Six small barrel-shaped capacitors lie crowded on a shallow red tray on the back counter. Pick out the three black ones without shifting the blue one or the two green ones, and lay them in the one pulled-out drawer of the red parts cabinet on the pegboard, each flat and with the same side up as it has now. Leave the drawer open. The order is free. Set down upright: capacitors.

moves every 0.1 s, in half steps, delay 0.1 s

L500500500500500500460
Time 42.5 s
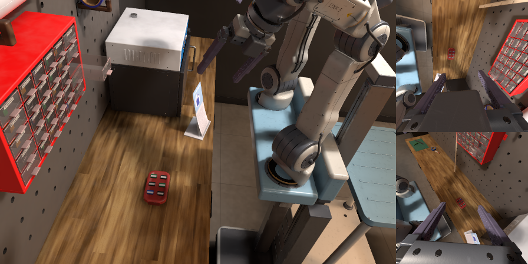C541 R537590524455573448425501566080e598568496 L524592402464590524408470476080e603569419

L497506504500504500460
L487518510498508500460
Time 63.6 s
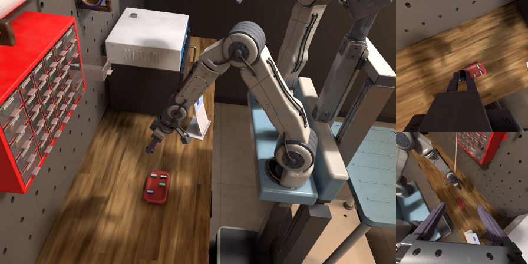C541 R537590524455573448425501566080e598568496 L480704454463592516537499593017e540586430

L470364482498490500500
L468360484502490502500
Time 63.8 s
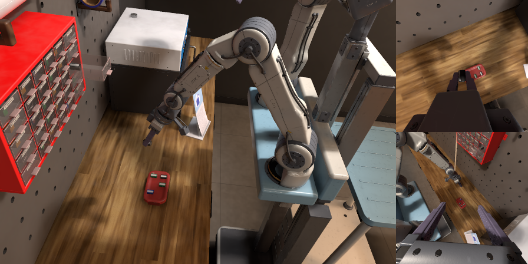C541 R537590524455573448425501566080e598568496 L477693453463592514535500594017e545581427

L470358484504490502500
L470358486506488503500
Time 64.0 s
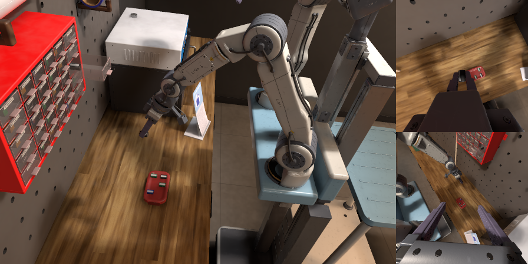C541 R537590524455573448425501566080e598568496 L475682451462592513532500595017e551578425

L472358487506486503500
L474358489507484505500
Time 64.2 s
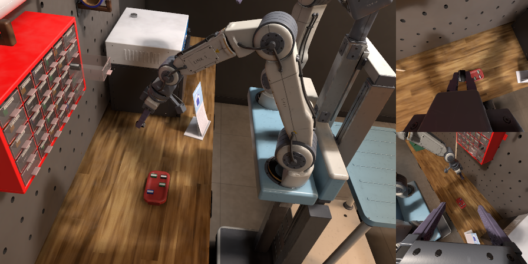C541 R537590524455573448425501566080e598568496 L472670450461591514529498596017e556575422

L474356489509484505500
L476356489509484505500
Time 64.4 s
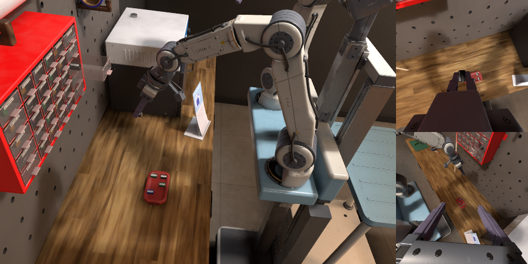C541 R537590524455573448425501566080e598568496 L470659449459590514525497597017e560573420

L479356491509484505500
L483356492509486505500
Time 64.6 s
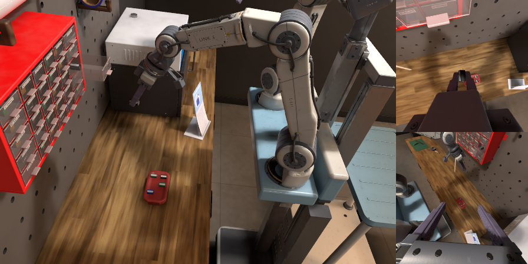C541 R537590524455573448425501566080e598568496 L468647448457589514520494598017e563572419

L483356494509486505500
L473360495508488503500
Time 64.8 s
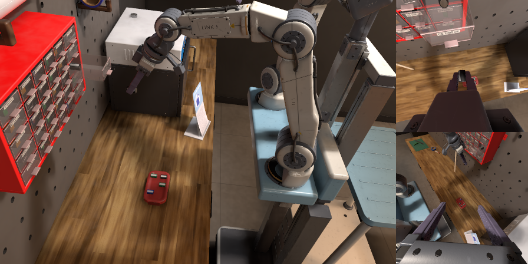C541 R537590524455573448425501566080e598568496 L467635448456588514516492598017e565571418

L459368495506488503500
L435392496506488501500
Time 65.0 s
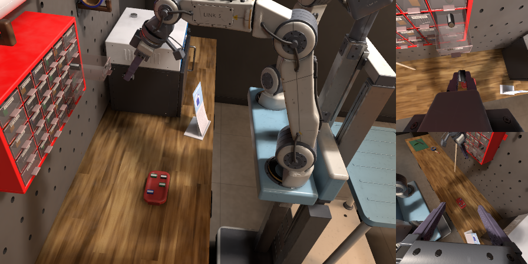C541 R537590524455573448425501566080e598568496 L465624447454588515513490599017e565571418

L415420498504490502500
L401454500502492502500
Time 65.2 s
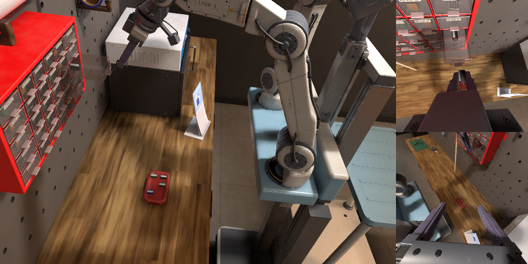C541 R537590524455573448425501566080e598568496 L460615447454587515510488599017e561572419

L399480500500494502500
L415498500
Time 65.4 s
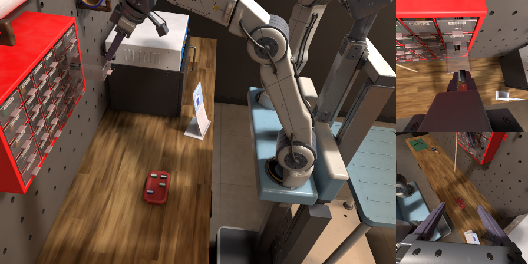C541 R537590524455573448425501566080e598568496 L452611447453587514507488599017e551577421

L437504500500496502500
L464502500
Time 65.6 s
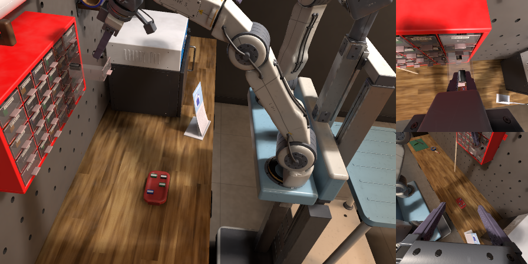C541 R537590524455573448425501566080e598568496 L444611447453587513506488599017e542583422

hold
hold
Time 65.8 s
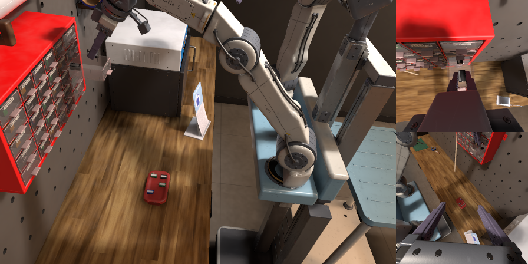C541 R537590524455573448425501566080e598568496 L442611447453587513505488599017e537586423

L498500500
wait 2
L494510501
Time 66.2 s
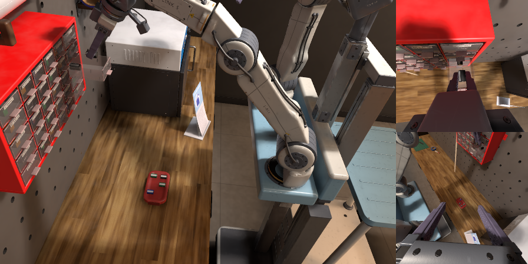C541 R537590524455573448425501566080e598568496 L441611447452587513505488599017e536587423

L488520501
L482536502
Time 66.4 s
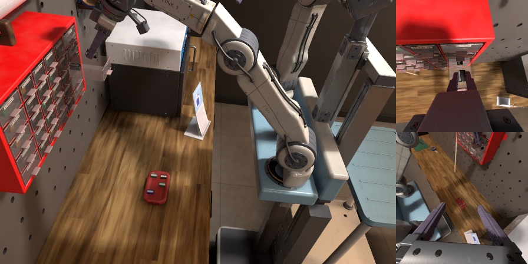C541 R537590524455573448425501566080e598568496 L441611447452587513505488599017e536587423

L478546501
L482548500
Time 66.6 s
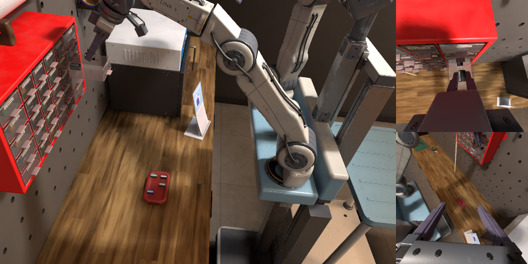C541 R537590524455573448425501566080e598568496 L440614447452587513505488599017e536588423

L486544500
L492534501
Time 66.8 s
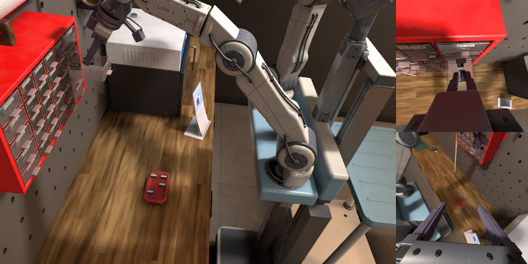C541 R537590524455573448425501566080e598568496 L438618447452587513505488599017e535588423

L496524500
L498514500
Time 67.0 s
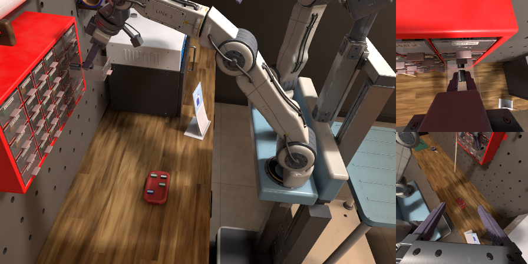C541 R537590524455573448425501566080e598568496 L437621447452587513505488599017e536587423

hold
hold
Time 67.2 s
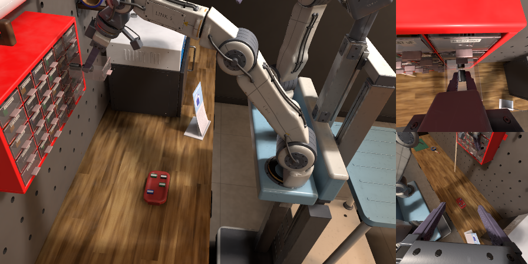C541 R537590524455573448425501566080e598568496 L437623447452587513505488599017e536587423

hold
L500504500500500500510
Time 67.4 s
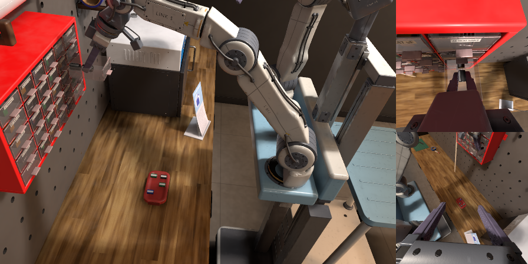C541 R537590524455573448425501566080e598568496 L437623447452587513505488599016e536587423

L500504500500500500507
hold
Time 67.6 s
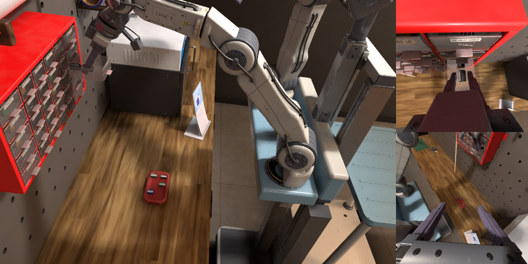C541 R537590524455573448425501566080e598568496 L437623447452587513505488599026e536587423

hold
L502496500
L504486498
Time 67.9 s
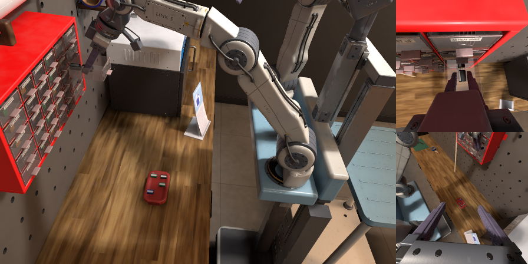C541 R537590524455573448425501566080e598568496 L437623447452587513505488599024e537587423

L507472495
L513454492
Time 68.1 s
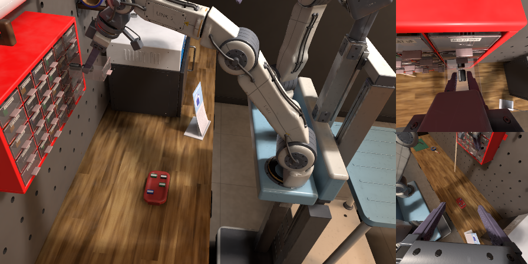C541 R537590524455573448425501566080e598568496 L437622447452587513505488599023e537587423

L523442491
L543440493
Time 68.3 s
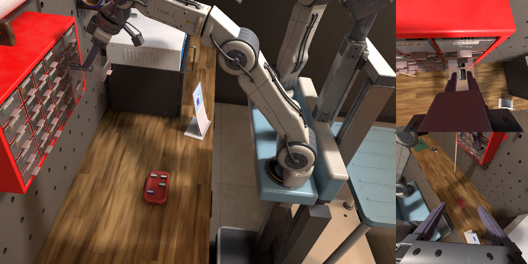C541 R537590524455573448425501566080e598568496 L438618447452587513505488599023e537587423

L568448496500502500500
L595470501500504500500
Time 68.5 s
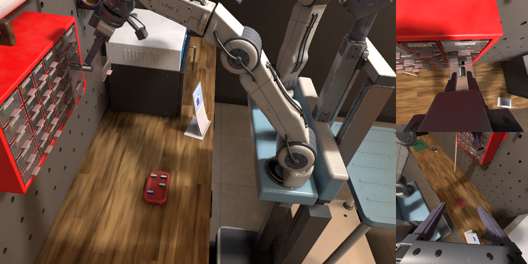C541 R537590524455573448425501566080e598568496 L441613446452587513505488599023e538586423

L611496505500508500500
L610534509498510498500
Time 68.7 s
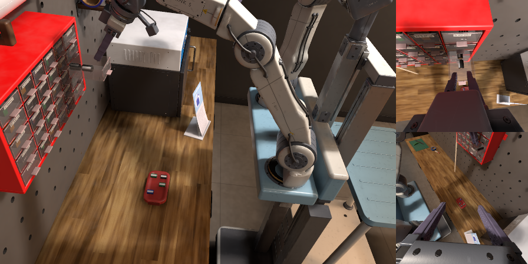C541 R537590524455573448425501566080e598568496 L449611446452587514507488599023e545580421

L598570512496512498500
L572604513496514497500
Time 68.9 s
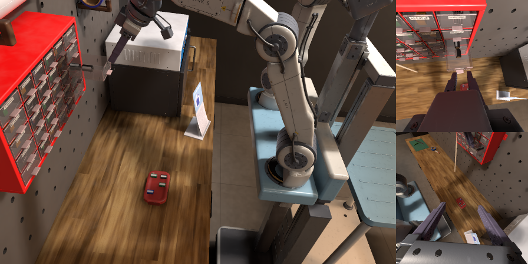C541 R537590524455573448425501566080e598568496 L458613447452587515510488599023e556574419

L550626514494514497500
L532638514494514497500
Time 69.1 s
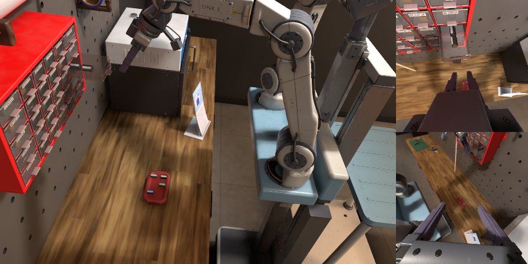C541 R537590524455573448425501566080e598568496 L464622448453587516513490599023e563571418

L522642515492516497500
L520642518492516497500
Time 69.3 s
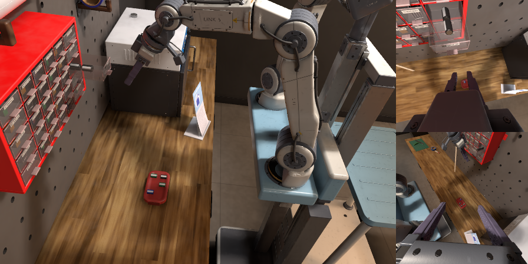C541 R537590524455573448425501566080e598568496 L466633449454588516517491598023e565571418

L521642520492518497500
L523642523492518497500
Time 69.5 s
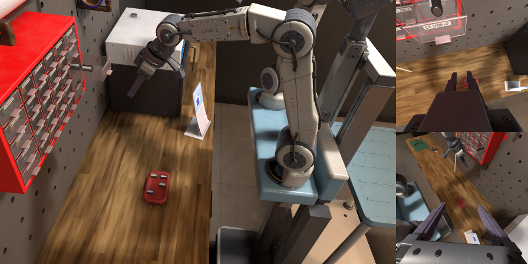C541 R537590524455573448425501566080e598568496 L468645451456588516522494597023e564571419

L523640525492520497500
L525638527492520499500
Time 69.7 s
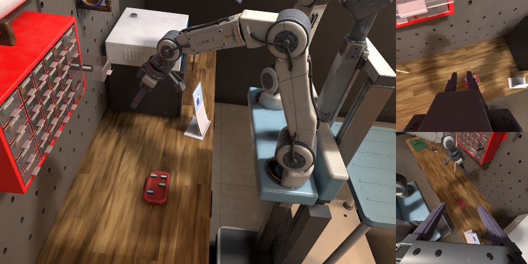C541 R537590524455573448425501566080e598568496 L470657453457589516527496596023e562572420

L528638531492518499500
L530638531494516499500
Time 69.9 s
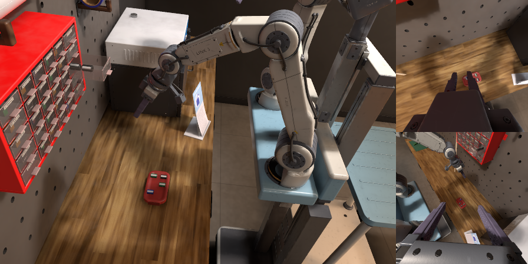C541 R537590524455573448425501566080e598568496 L472668455459590516532498595023e559574422

L530638535496516498500
L530636535498514498500
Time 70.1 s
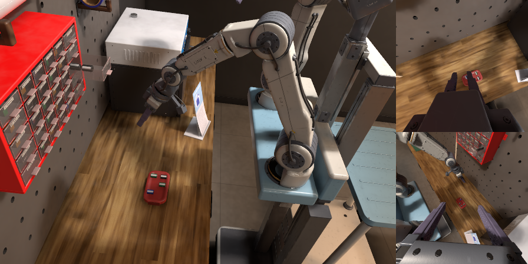C541 R537590524455573448425501566080e598568496 L474679457460590516536500593023e554576425

L532636534500512498500
L533636536500512500500
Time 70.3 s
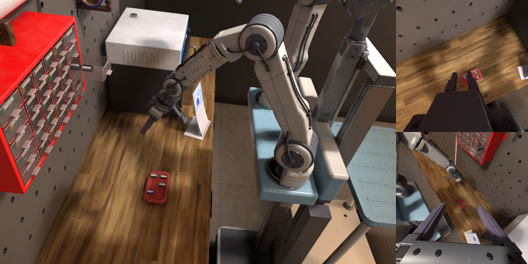C541 R537590524455573448425501566080e598568496 L476690460461590517540500592023e549579428

L533636536
L533634536502502502500
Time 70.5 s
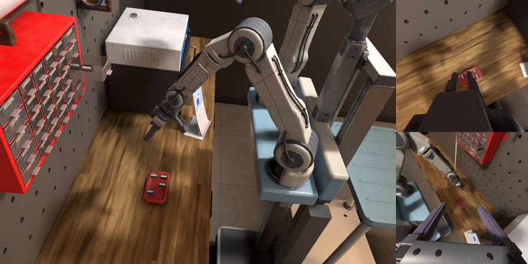C541 R537590524455573448425501566080e598568496 L479702463462591518543500590023e544583432

L533634536504490502500
L533632536508478501500
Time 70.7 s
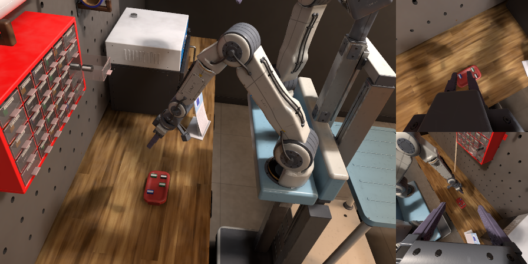C541 R537590524455573448425501566080e598568496 L482713466462590519544499590023e539589436

L530630535510466501500
L528626533512460501500
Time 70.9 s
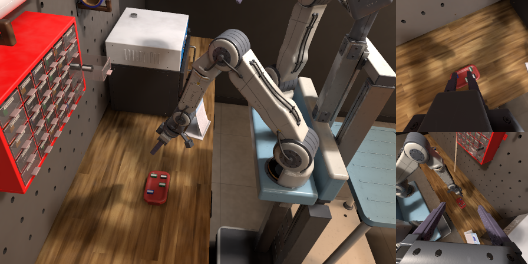C541 R537590524455573448425501566080e598568496 L484724469460590518538498593023e534596442

L528624531512456501500
L530626531512458501500
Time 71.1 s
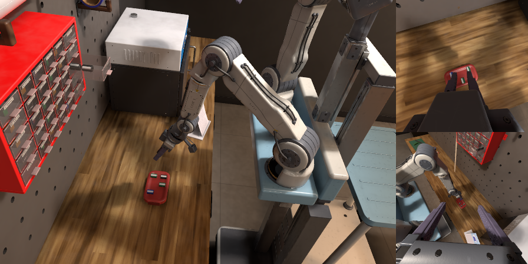C541 R537590524455573448425501566080e598568496 L486734472458589517527495596023e531604449

L530626531512462499500
L530620531510474499500
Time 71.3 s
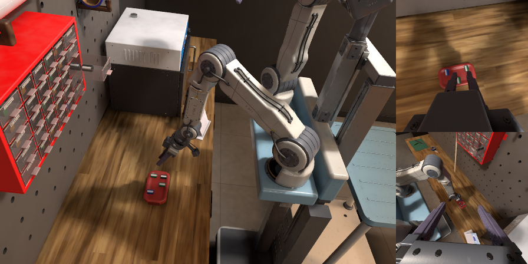C541 R537590524455573448425501566080e598568496 L489744474456589514515491599023e529613455

L525606527506484499500
L521580522504494500500
